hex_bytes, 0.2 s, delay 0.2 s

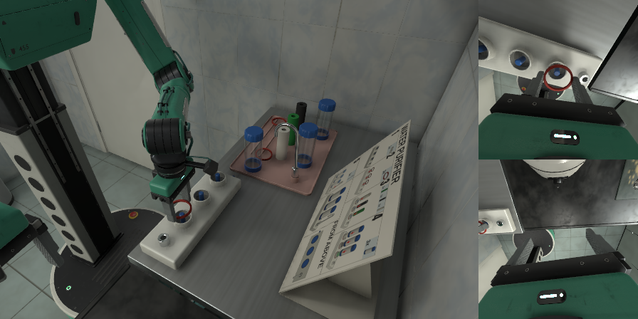R -289 363 172, 0 100 0, -38 0 -93, 110. L -150 529 471, -1 100 0, -37 0 -93, 58. Base. Camera 1429, 0 63 78, 100 1 0

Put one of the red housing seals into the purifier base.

80080080080080080000080F7F18808008008008BA800800800
